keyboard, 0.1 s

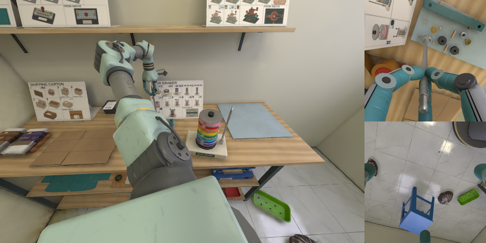R 394 325 -508, 1 100 0, 15 0 99, 140, tips 0 -79 146, 67 39 146, -68 39 147. L -185 371 701, -1 100 0, 79 0 -62, 4, tips 0 8 146, 9 -5 147, -10 -6 146. Base. Head 74 41. Camera 646, 0 66 75, 100 0 0

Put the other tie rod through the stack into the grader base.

R> x1 L> d6 r3 s11 q7 x2
